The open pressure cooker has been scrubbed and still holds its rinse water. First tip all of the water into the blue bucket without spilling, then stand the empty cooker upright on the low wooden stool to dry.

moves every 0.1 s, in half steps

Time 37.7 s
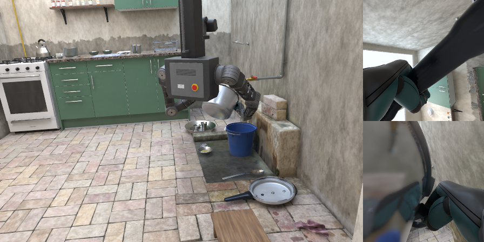C519 R610673830441527576550438560000t508545620i518547623m506545563r490543556e621625710 L533585802436492576440567456000t513459620i520456623m505455625r488453622e473650762

Lt503486493i500510495m499504497
Lt502493497i501505498m497502499
R498492504 Lt501501500i504500501m497499501
Lt501506502i505497502m499497502
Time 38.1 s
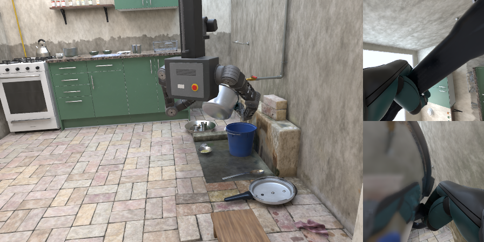C519 R610673830441527576550438560000t508545620i518547623m506545563r490543556e621625710 L533585802436492576440567456000t513463620i522455624m503454625r488453622e473650762

hold
Lt501493498i499503499m500501499
Lt503472489i498514493m501508495
Lt506458478i496522486m502513492
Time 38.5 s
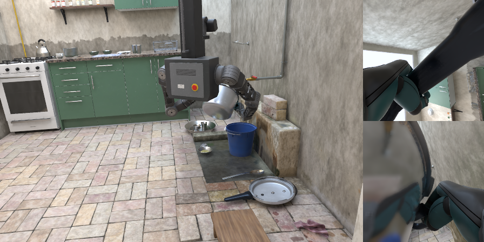C519 R610673830441527576550438560000t508545620i518547623m506545563r490543556e621625710 L533585802436492576440567457000t513462620i519455624m503456624r488453622e473650762

Li498521486
Lt506473486i502517490m501507496
Lt504482491i501512494m500505497
Lt502490495i501507497m498503498
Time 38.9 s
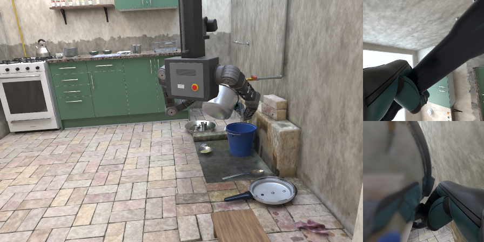C519 R610673830441527576550438560000t508545620i518547623m506545563r490543556e621625710 L533585802436492576440567456000t513460619i518454624m505455625r488453622e473650762

Lt501498498i503503499m497501499
Lt500506501i504498501m500497501
Lt499507502i500495502m500497502
hold
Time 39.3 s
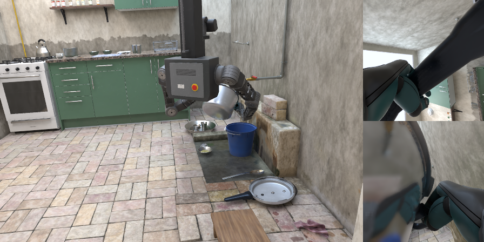C519 R609673830441527576550438560000t508545620i518547623m506545563r490543556e621625710 L533585802436492576440567457001t513468621i523452625m503453626r488453622e473650762

Lt502488497i499506498m501503499
L508498509t505469487i497517491m502509494
R500494506500500500500 L519492515496496501500t507458478i495524486m502513492
R498498507498502504500 L532484525493496507500t505467483i497518489m501509494e542488524
